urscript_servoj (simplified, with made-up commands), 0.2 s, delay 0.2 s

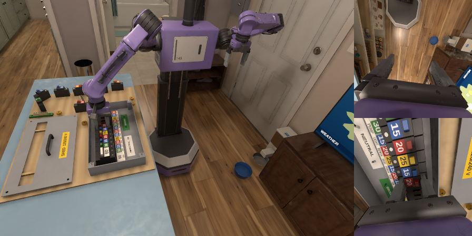R joints 125 2 -47 106 70 -53 114, 389 -514 899, 0 0 -100, 1 -100 0, 39. L joints 148 65 67 137 -14 -116 107, 300 198 1135, 0 0 -100, 0 100 0, 94. Torso joints 765. Base. Camera 1115 -430 1562, -70 28 -66, 30 95 9
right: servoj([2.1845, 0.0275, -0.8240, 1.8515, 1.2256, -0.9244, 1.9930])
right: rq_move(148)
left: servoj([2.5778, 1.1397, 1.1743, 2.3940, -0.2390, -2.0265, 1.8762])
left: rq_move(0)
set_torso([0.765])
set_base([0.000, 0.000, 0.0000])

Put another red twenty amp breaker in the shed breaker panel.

right: servoj([2.1509, 0.0560, -0.8010, 1.8305, 1.2376, -0.8865, 1.9677])
right: rq_move(176)
left: servoj([2.5712, 1.1172, 1.1770, 2.3809, -0.2403, -2.0174, 1.8742])
set_torso([0.764])
set_base([0.000, 0.000, -0.0004])
